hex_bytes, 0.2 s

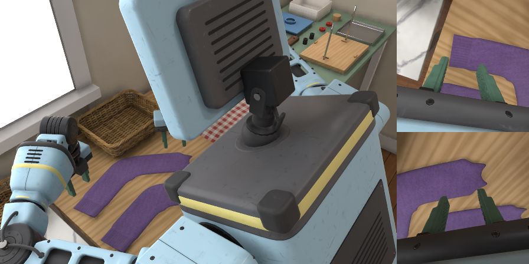R -75 792 810, 1 100 -1, 99 -1 13, 47. L -336 789 638, 0 100 0, 47 0 88, 47. Base. Camera 1687, 0 68 74, 100 0 0

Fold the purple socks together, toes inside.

80E80F89E8008008009267F580589C800800800926800800800
